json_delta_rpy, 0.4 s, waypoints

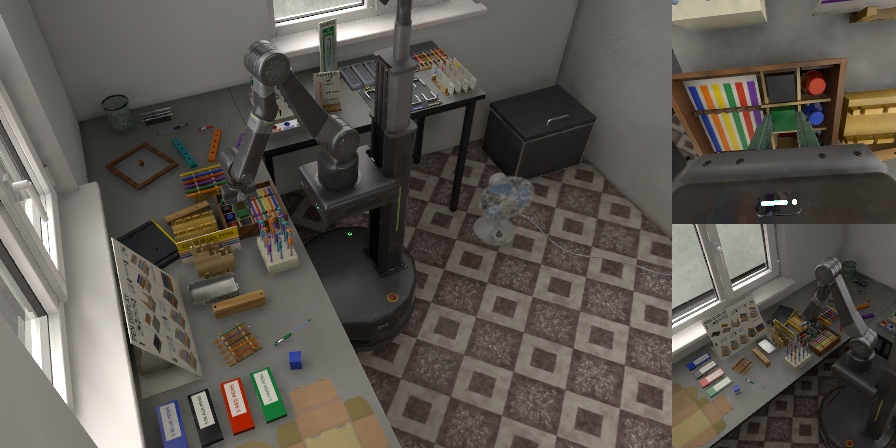R 424 -6 57, 0 0 -100, 100 -7 0, 33. Base. Camera 735 1463 1514, -28 -63 -72, -90 43 -2

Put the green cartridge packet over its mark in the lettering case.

{"arm": {"position": {"x": 0.2, "y": 0.0, "z": -0.3}, "rotation": {"roll": 0.0, "pitch": -0.1, "yaw": 0.0}, "grip": 0.43}, "base": {"forward": 0.0, "left": 0.1, "turn_left": 0.0}}
